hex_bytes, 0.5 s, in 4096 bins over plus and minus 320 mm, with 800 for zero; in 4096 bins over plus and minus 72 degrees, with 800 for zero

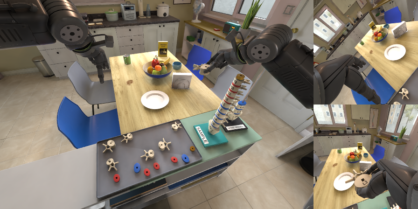R 200 240 458, -58 79 19, 32 0 95, 23, tips 12 15 105, 12 64 105, 5 38 53, -8 35 47, -19 35 42. L -189 229 398, 0 100 0, 14 0 -99, 81, tips 13 10 103, 18 -89 104, 3 -90 105, -11 -90 102, -24 -88 86. Base. Head -8 44. Camera 663, 0 70 72, 100 0 0

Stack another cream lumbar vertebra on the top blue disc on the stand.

62A9CE5887558048DCE74800800800800800800800800800800800800800800800802800800800800800000800800800800800800800800800800800800800800800800800800800800
